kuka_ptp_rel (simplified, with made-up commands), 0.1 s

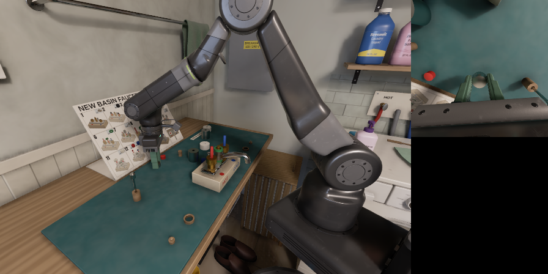R joints -45 45 76 0 58 -13, 496 349 68, 0 0 -100, -85 52 0, 29. Torso joints 485. Base. Camera -89 521 441, 76 -50 -42, -55 -83 0

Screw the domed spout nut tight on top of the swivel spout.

PTP_REL {A1 0.52, A2 -2.96, A3 2.43, A4 0.01, A5 0.47, A6 -4.53}
GRIP(0.0)
